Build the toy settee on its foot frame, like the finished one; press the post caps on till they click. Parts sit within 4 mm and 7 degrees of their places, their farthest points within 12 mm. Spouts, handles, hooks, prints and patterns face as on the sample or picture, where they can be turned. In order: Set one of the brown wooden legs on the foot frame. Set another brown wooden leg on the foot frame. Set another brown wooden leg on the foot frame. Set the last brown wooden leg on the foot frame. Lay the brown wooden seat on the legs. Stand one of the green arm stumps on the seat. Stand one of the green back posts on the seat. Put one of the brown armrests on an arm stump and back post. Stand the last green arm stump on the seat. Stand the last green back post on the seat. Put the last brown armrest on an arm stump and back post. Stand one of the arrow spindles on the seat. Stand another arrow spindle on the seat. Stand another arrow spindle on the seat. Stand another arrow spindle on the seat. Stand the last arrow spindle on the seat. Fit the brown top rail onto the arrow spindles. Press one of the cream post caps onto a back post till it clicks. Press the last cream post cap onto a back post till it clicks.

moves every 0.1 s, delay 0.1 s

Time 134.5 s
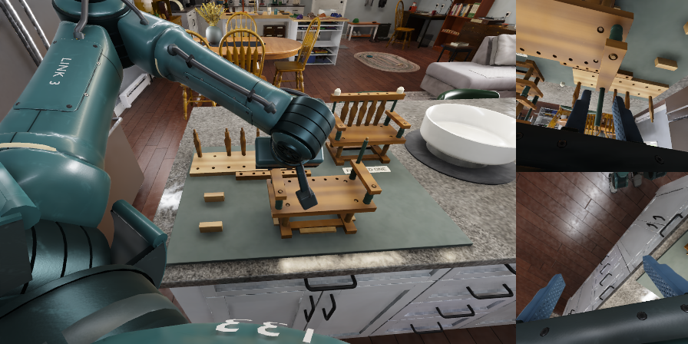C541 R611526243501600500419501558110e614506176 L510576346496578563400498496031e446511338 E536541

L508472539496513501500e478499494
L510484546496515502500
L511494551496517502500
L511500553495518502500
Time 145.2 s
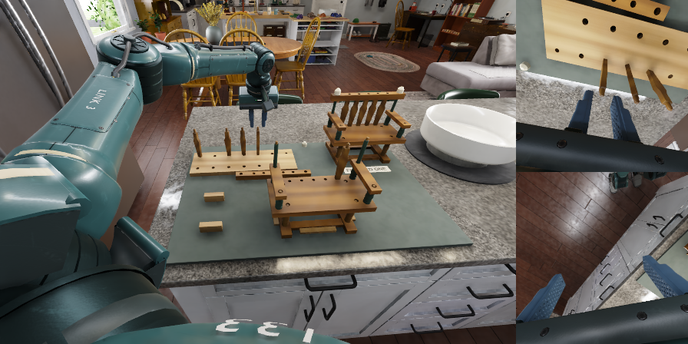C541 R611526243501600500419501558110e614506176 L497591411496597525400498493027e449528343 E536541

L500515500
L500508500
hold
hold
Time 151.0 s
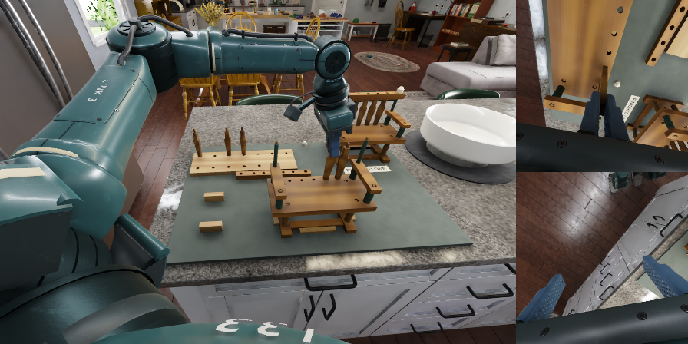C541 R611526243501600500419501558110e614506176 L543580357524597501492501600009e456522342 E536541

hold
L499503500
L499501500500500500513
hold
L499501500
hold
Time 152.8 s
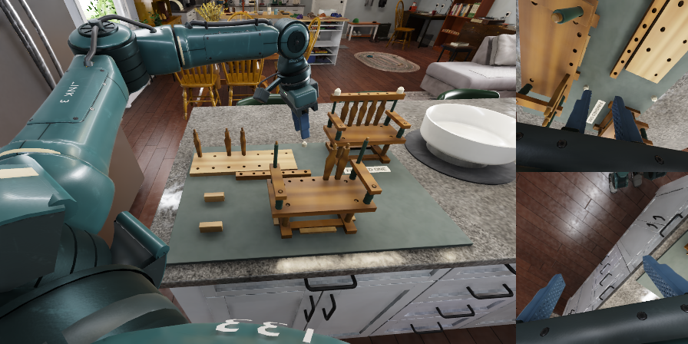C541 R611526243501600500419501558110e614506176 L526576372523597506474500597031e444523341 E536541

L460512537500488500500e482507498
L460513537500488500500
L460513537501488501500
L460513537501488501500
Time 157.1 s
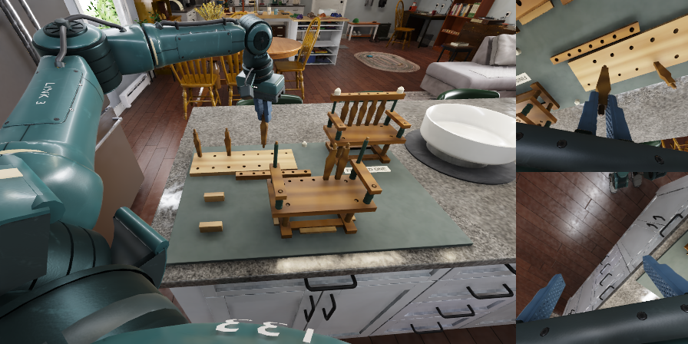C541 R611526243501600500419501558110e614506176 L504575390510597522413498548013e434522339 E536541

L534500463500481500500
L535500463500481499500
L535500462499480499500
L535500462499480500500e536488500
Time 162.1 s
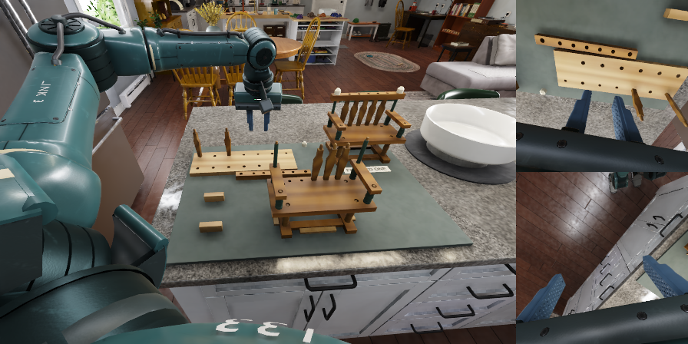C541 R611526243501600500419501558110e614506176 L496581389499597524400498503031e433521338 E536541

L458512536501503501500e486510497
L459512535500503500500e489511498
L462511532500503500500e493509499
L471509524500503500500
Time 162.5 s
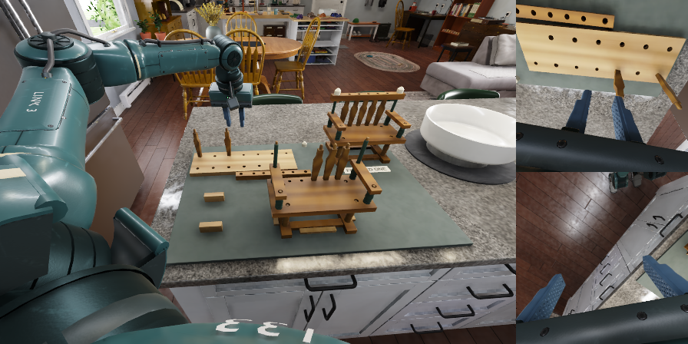C541 R611526243501600500419501558110e614506176 L480586402500597524400498507031e426526337 E536541

L482505515
L492502507
L498500503
hold
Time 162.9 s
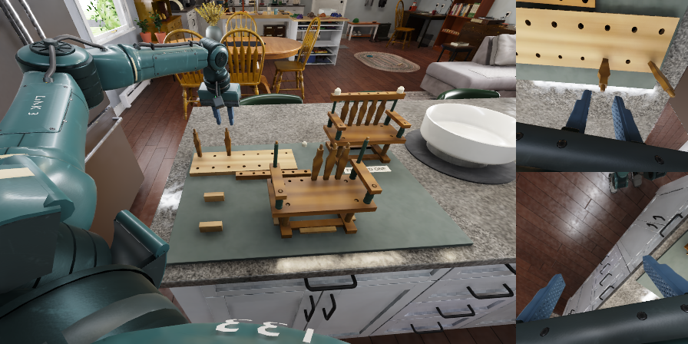C541 R611526243501600500419501558110e614506176 L471588409501597524400498510031e425528337 E536541

hold
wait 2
L500505500
L500511500
L500520500501500500500
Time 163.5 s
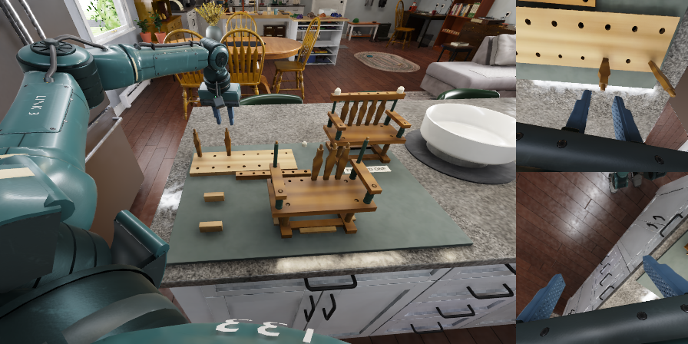C541 R611526243501600500419501558110e614506176 L472589409501597524400498510031e425528337 E536541

L500525500
L500522500
L501515500
L501507500
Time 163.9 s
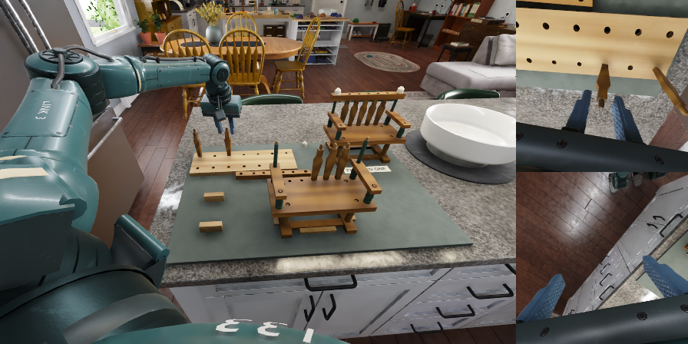C541 R611526243501600500419501558110e614506176 L472597409500597525400498510031e425531337 E536541

hold
L500500500
L500500500500500500470
hold
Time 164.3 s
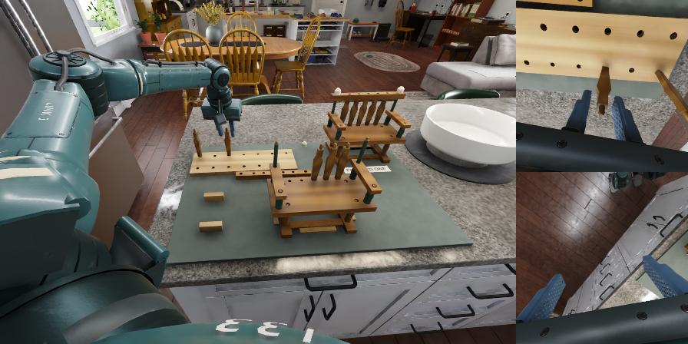C541 R611526243501600500419501558110e614506176 L472599409501597525400498510031e426532337 E536541

hold
hold
hold
hold
L500497500
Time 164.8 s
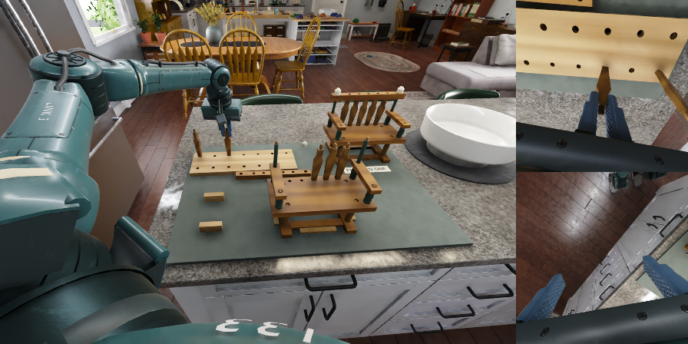C541 R611526243501600500419501558110e614506176 L472599409501597525400498510013e426532337 E536541

L500493500
L501485498
L503477496e499488498
L509472491499499500500e500487498
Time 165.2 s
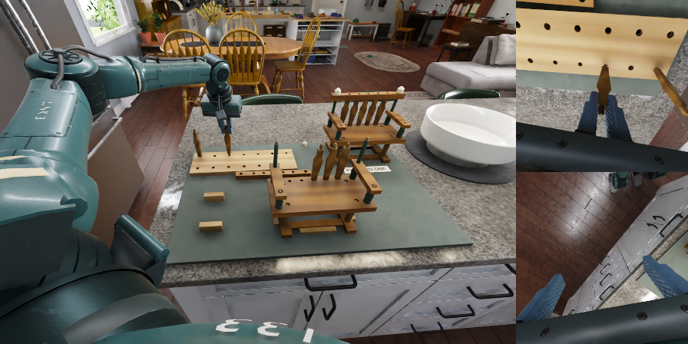C541 R611526243501600500419501558110e614506176 L472595409501597525401498510013e425531337 E536541

L517471483e500488498
L525472475500498501500e501488498
L530471471500497500500e503486498
L533472468500497500500
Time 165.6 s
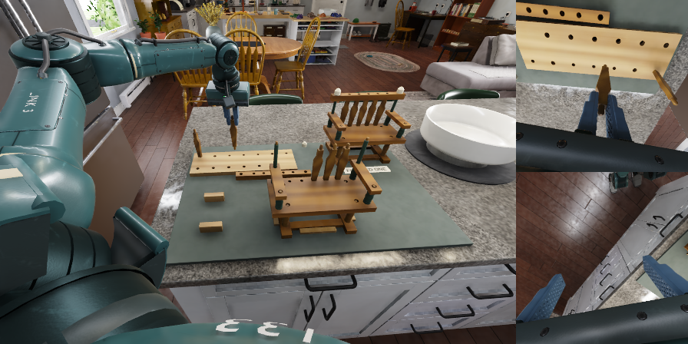C541 R611526243501600500419501558110e614506176 L480583401500597525400498507013e425526336 E536541

L534476466500497500500
L536484465500497500500
L537492464499496500500
L538497463499496500500e520488503
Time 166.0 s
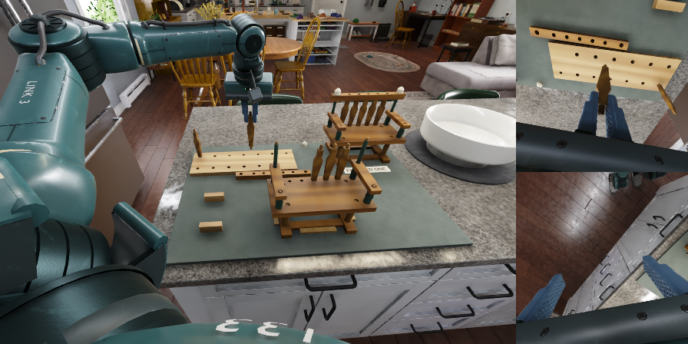C541 R611526243501600500419501558110e614506176 L495575388498597526400498503013e429521337 E536541

L539499462500497500500e523487503
L539500461500497500500e526488503
L539500461499496500500e530491504
L539501462499496500500e532491503
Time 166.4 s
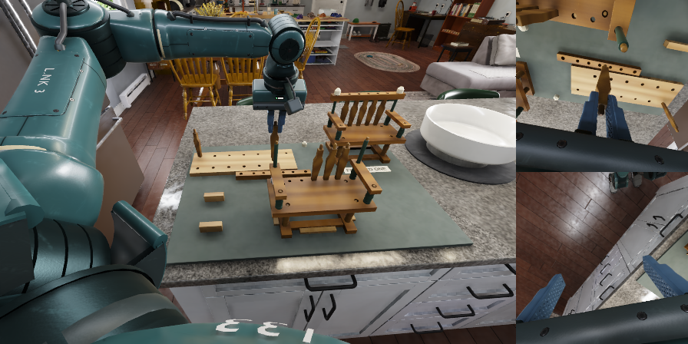C541 R611526243501600500419501558110e614505176 L511574372497597526400497497013e438516338 E536541

L537501464500497499500e532491501
L531500470500497499500
L521499479
L511500488
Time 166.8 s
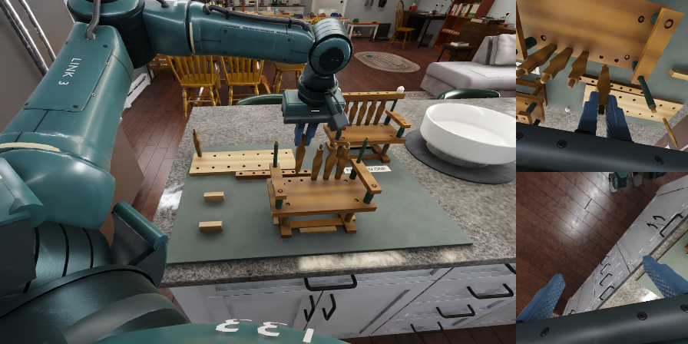C541 R611526243501600500419501558110e614506176 L525574358496597526400498492013e451512339 E536541

hold
L501500499500500500500
hold
hold
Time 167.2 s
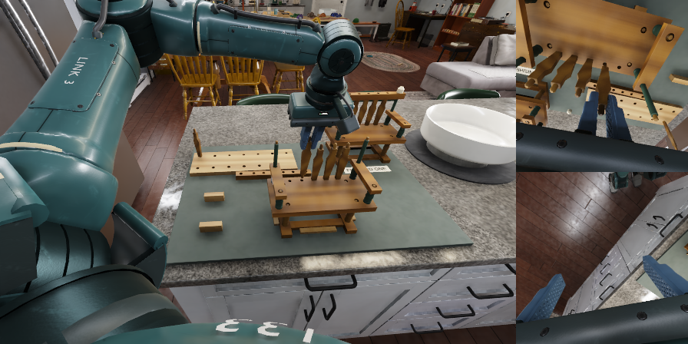C541 R611526243501600500419501558110e614505176 L527574356496597526400498492013e454512339 E536541

L500504501500499500500
L501508502501499500500
L501511502
L500511501
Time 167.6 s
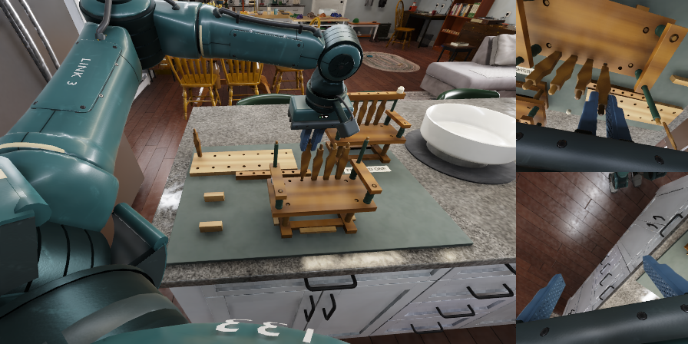C541 R611526243501600500419501558110e614505176 L527576357496596526400498491013e454512339 E536541

L499512500
L500513501
L500514501
L500512502499500500500
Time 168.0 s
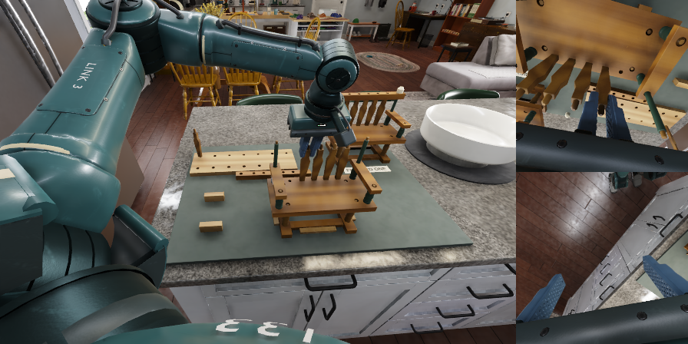C541 R611526243501600500419501558110e614506176 L527580357496596526400498491013e455514340 E536541

L500513501
hold
L500509500499500500500
L500505500
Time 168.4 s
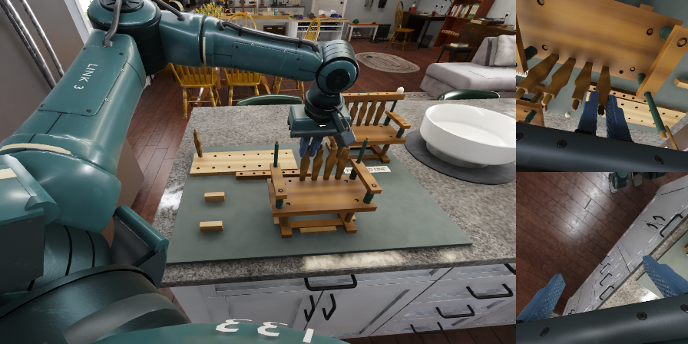C541 R611526243501600500419501558110e614506176 L527580357496596527400498491013e455515340 E536541

hold
hold
hold
L500503499
L500501499500500500510
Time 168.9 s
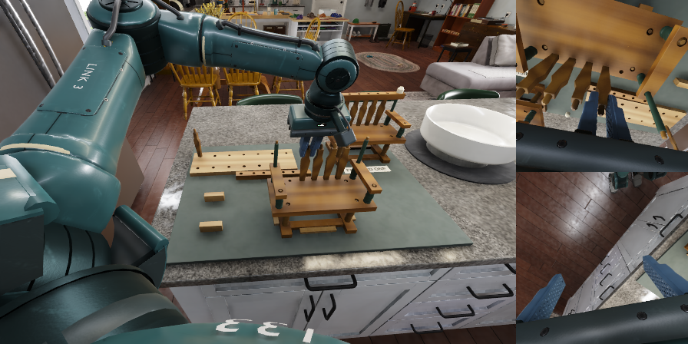C541 R611526243501600500419501558110e614506176 L527580357496596527400498491013e455515340 E536541

L500501499500500500509
hold
hold
L500499500
L500494500e500494498
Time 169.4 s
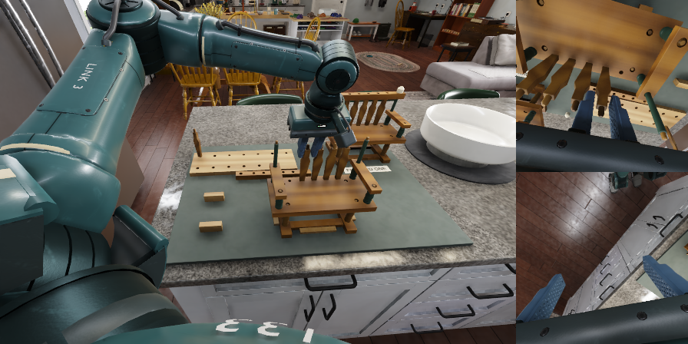C541 R611526243501600500419501558110e614505176 L527580357496596527400498491022e455514340 E536541

L499488500
L497481501
L493477504500501500500
L482484511500503500500
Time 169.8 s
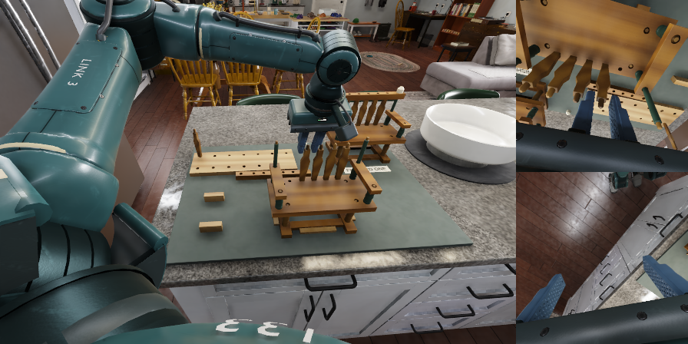C541 R611526243501600500419501558110e614506176 L526576357496596527400498491022e454512339 E536541

L470495519499505500500
L459505526499507500500e460510498
L455509530500508500509e457513496
L453511531500508500500e456516494
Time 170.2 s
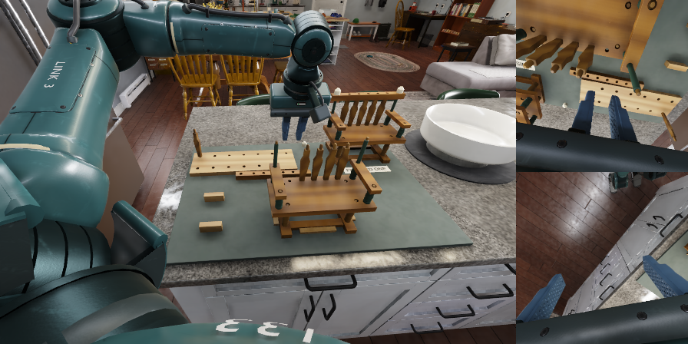C541 R611526243501600500419501558110e614506176 L515572364498597526400498498022e442514338 E536541

L453511530500508500500e459516492
L452511531500508501500
L452511531500508501500
L452512530500508500500
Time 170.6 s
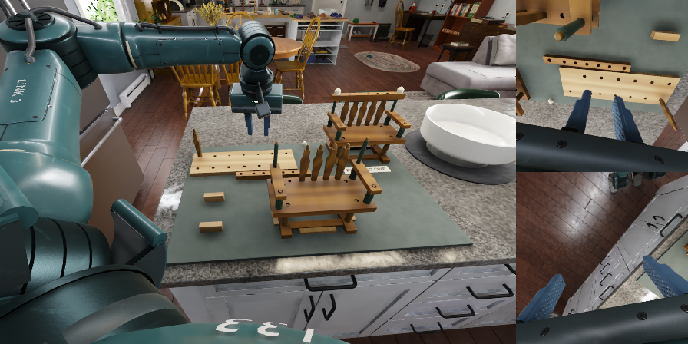C541 R611526243501600500419501558110e614506176 L496577376501597525400499510031e425520335 E536541

L453511531500508500500
L453510531501509500500
L453510530500509501500
L452511531500508501500e485509491
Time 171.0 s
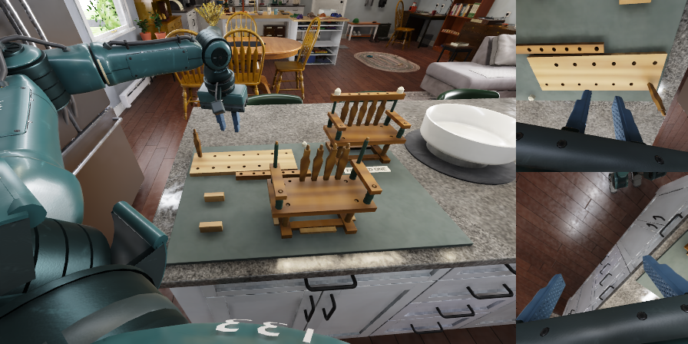C541 R611526243501600500419501558110e614506176 L476582389504597524402499522031e413528330 E536541

L453511531500508500500e489507493
L454511530501508500500e493506496
L457510527500507501500e497504498
L468507521500505501500
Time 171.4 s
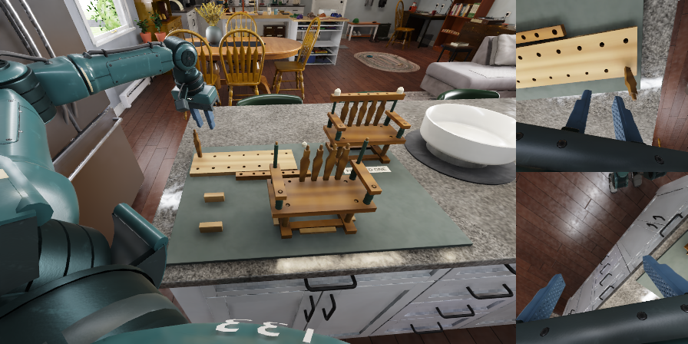C541 R611526243501600500419501558110e614506176 L456586401507597523406499533031e408532327 E536541

L479504513500504500500
L491502506501502500500
L497500502
hold
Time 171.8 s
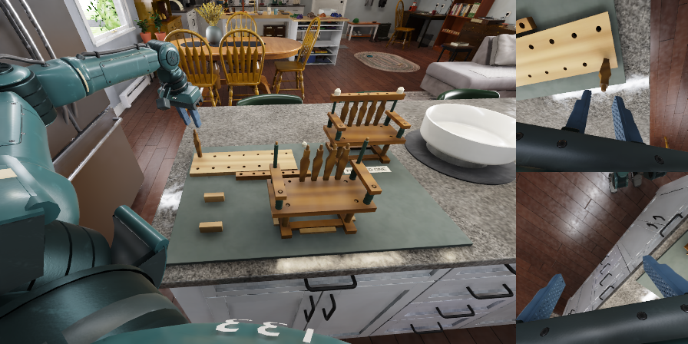C541 R611526243501600500419501558110e614506176 L446589407508597522408499538031e408533327 E536541

hold
L500500500
L500501500
L500505500
L500511500
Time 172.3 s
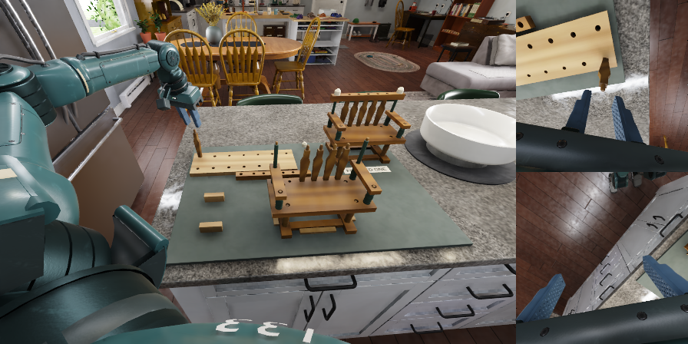C541 R611526243501600500419501558110e614506176 L446589407508597523408499538031e408533327 E536541

L500519500
L500525500
L500523500
L500515501
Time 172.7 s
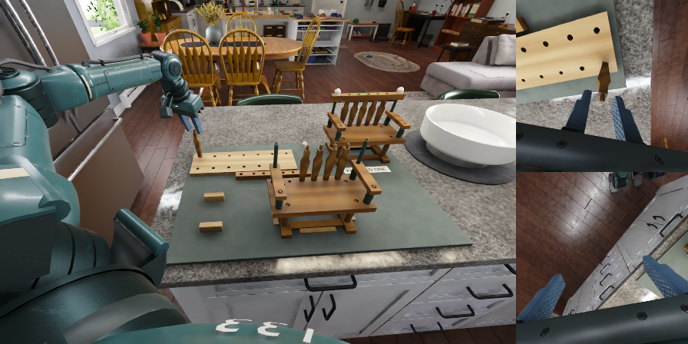C541 R611526243501600500419501558110e614506176 L446594407508597523408499538031e408534328 E536541

L501507501
hold
hold
L500500500500500500470
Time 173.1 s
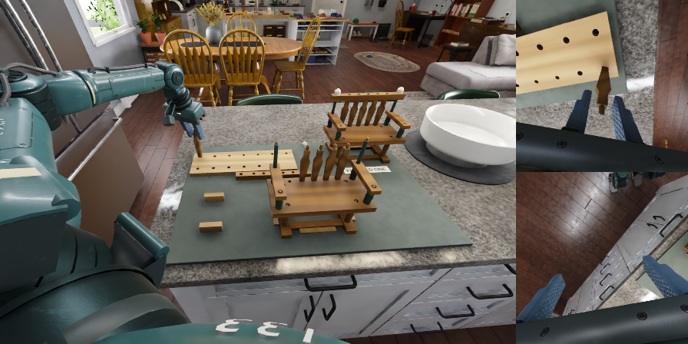C541 R611526243501600500419501558110e614506176 L446600407508597523408499538031e409535328 E536541

hold
hold
hold
hold
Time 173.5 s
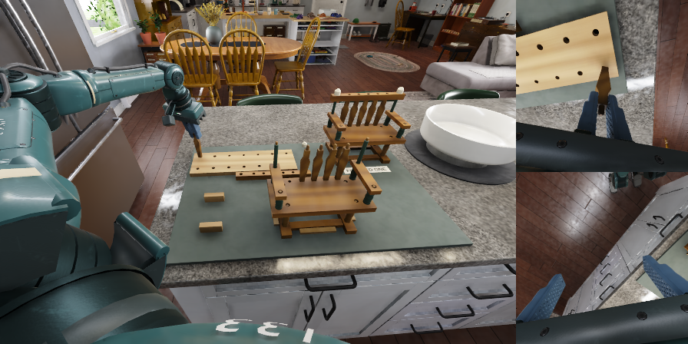C541 R611526243501600500419501558110e614506176 L446600407508597523408499538013e409535328 E536541

hold
L500499500
L500494500
L500487499
L502478497
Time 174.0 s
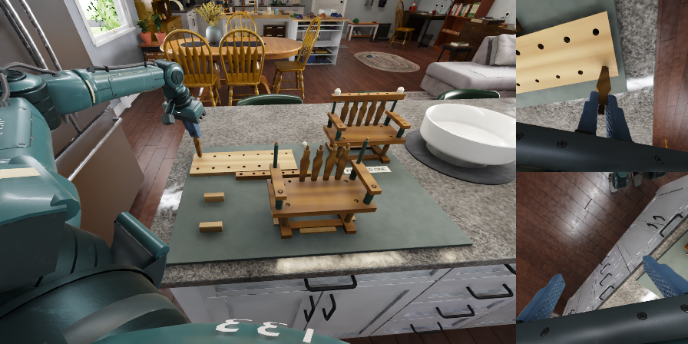C541 R611526243501600500419501558110e614506176 L446598407508597523408499538013e409535328 E536541

L506471495500499500500
L515467489500497500500
L524464483500496500500e501489500
L529462479499495500500
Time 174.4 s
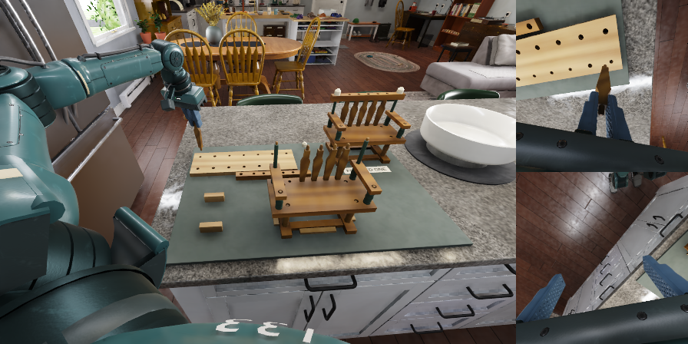C541 R611526243501600500419501558110e614506176 L449588405508597523407499536013e408533327 E536541

L532460477499494500500
L533461476499494500500
L534462475500494500500
L536470474500493500500
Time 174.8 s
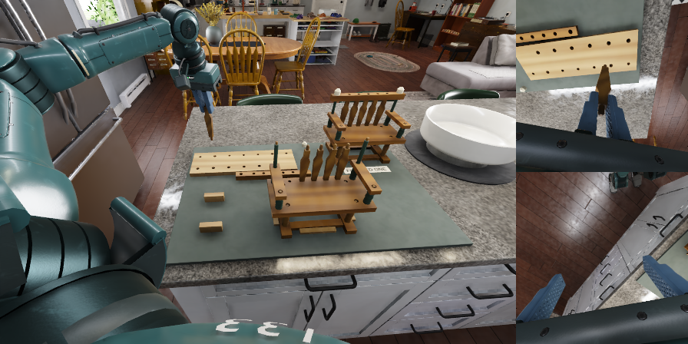C541 R611526243501600500419501558110e614506176 L464570395505597524404498528013e409528328 E536541

L540478472500492500500e515483506
L543489469499492500500e518482507
L546496467499492500500e521484508
L546500466499492500500e524485509
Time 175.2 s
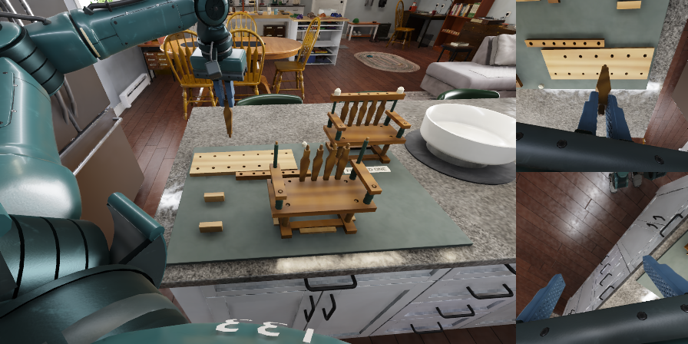C541 R611526243501600500419501558110e614506176 L481562383502597524401498517013e415521330 E536541

L547501466500491499500e527485509
L547500466500491499500e531484509
L546501467500491500500e535484508
L546500467499492500500e539483507
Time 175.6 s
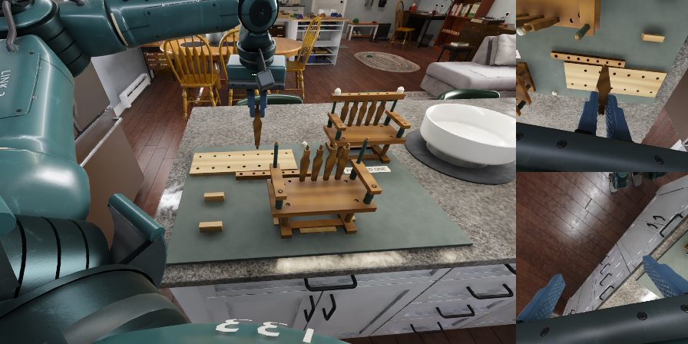C541 R611526243501600500419501558110e614506176 L500562369499597525400498504013e427515334 E536541

L544503469500492500500e539485505
L536513475500493499500
L526525481500495499500
L513530490
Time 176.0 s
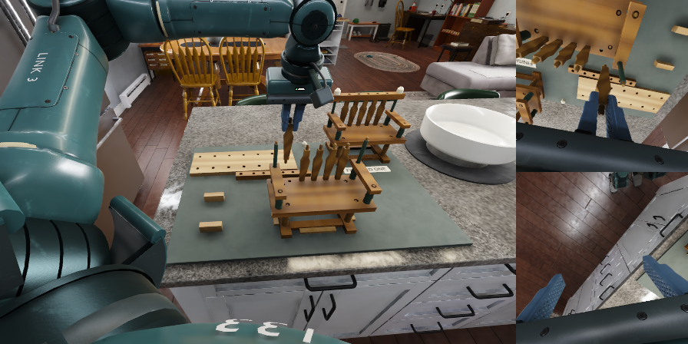C541 R611526243501600500419501558110e614506176 L517565358496597525400498493013e442509336 E536541

L504527497
L500516500
hold
L500500500
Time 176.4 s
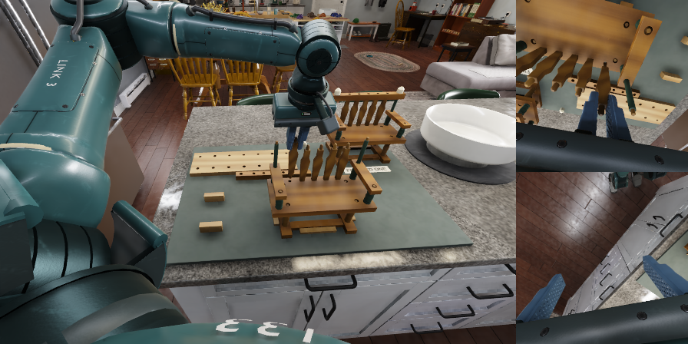C541 R611526243501600500419501558110e614506176 L519574356496597525400498492013e446513338 E536541

L500500500
L500501500
L500505501500499500500
L500508501501499500500
L500510500
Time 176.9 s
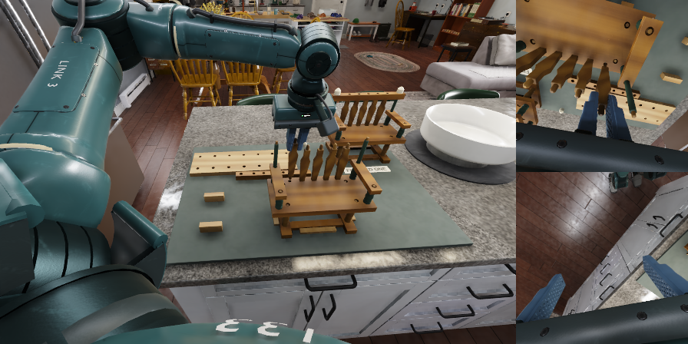C541 R611526243501600500419501558110e614506176 L519575356496597525400498491013e446513338 E536541

L500510500
L500512501
L500513501e502502501
L500514501
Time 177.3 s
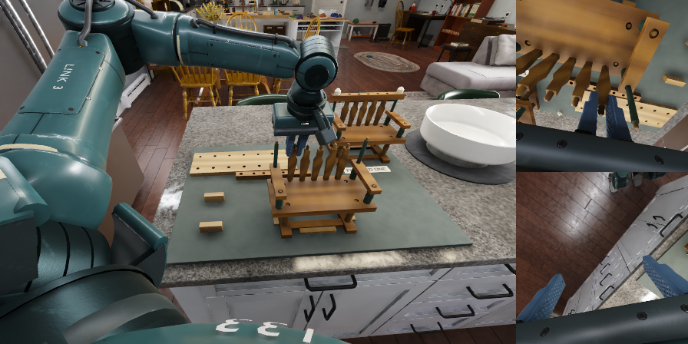C541 R611526243501600500419501558110e614506176 L519579356496596526400498492013e446514339 E536541

L500513501499500500500
L500513501
L500512501
L500509500
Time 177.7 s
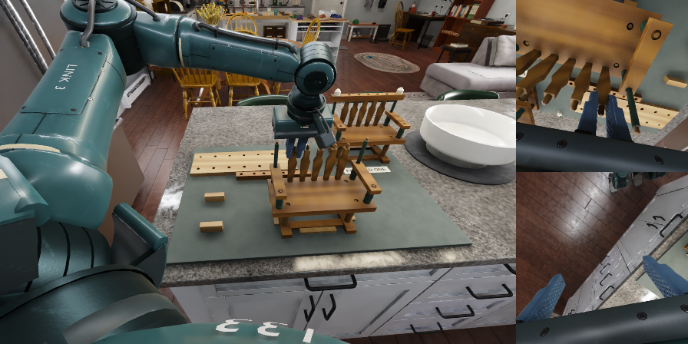C541 R611526243501600500419501558110e614506176 L519580357496596527400499491013e447515340 E536541

L500505500499500500500
hold
L499504500
hold
